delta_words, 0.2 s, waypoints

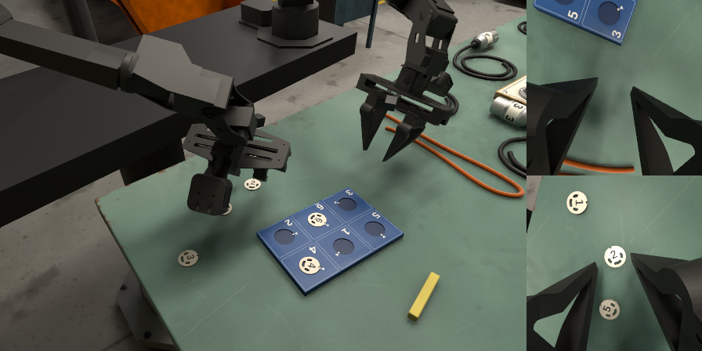R -31 411 472, 13 92 38, 94 0 -33, 38. L 183 389 508, -28 93 -23, -63 0 78, 38. Camera 444, -1 66 75, 100 2 0

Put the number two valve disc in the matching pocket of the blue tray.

R left 1 down 10 away 6 ccw 3 close 1 L right 0 tipaway 0 open 1
